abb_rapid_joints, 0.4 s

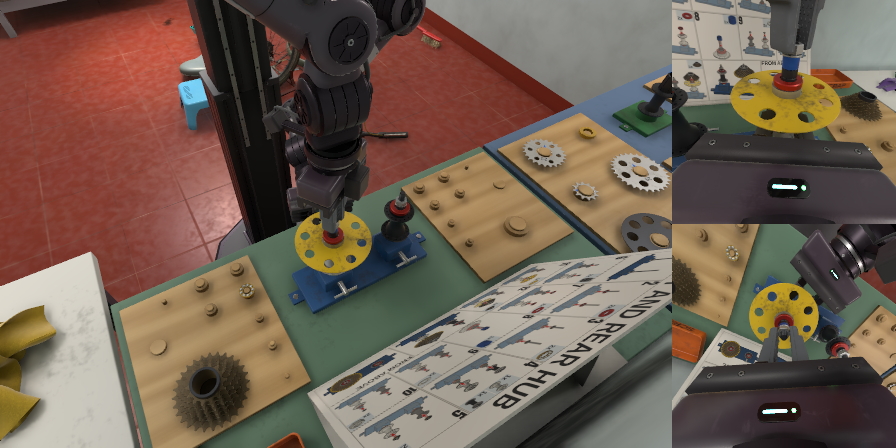R joints 103 9 -131 99 -50 7 -36, 426 -40 188, 0 0 -100, -55 83 0, 16. L joints 6 13 -83 74 62 -6 29, 423 -39 99, 94 -25 -21, -26 -97 0, 24. Torso joints 899. Base. Camera 746 -216 653, -53 30 -80, 49 87 0
T_ROB_R: MoveAbsJ [102.7,9.3,-130.7,99.4,-50.0,6.6,-35.7], vmax, fine, tool0;
T_ROB_R: g_MoveTo 16.1;
T_ROB_L: MoveAbsJ [5.9,12.9,-82.9,73.7,61.5,-6.3,29.2], vmax, fine, tool0;
T_ROB_L: g_MoveTo 23.6;
Set_torso [899.1];
Set_base [0.0,0.0,0.0];

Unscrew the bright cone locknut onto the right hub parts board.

T_ROB_R: MoveAbsJ [103.5,9.2,-131.1,100.0,-49.7,6.9,-86.7], vmax, fine, tool0;
T_ROB_R: g_MoveTo 0.1;
T_ROB_L: MoveAbsJ [5.8,12.8,-82.9,73.2,61.5,-6.1,29.4], vmax, fine, tool0;
T_ROB_L: g_MoveTo 0.2;
Set_torso [901.0];
Set_base [-0.3,0.1,0.0];
